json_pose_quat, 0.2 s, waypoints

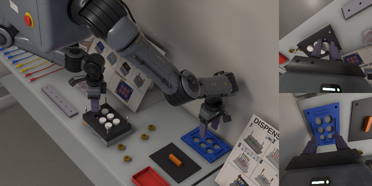R 490 -329 84, 1 0 -100, -100 -2 -1, 58. L 189 28 116, -1 0 -100, 64 77 0, 28. Base. Camera -609 -1149 1381, 51 58 -64, 77 -63 4
{"right": {"position": [0.490, -0.329, 0.084], "rotation": [0.001, -0.713, 0.701, -0.003], "gripper": 0.058}, "left": {"position": [0.189, 0.028, 0.116], "rotation": [0.005, -0.340, -0.941, -0.001], "gripper": 0.028}, "base": [0.000, 0.000, 0.000]}

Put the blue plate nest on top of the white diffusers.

{"left": {"position": [0.188, 0.027, 0.113], "rotation": [0.004, -0.341, -0.940, 0.001], "gripper": 0.000}}
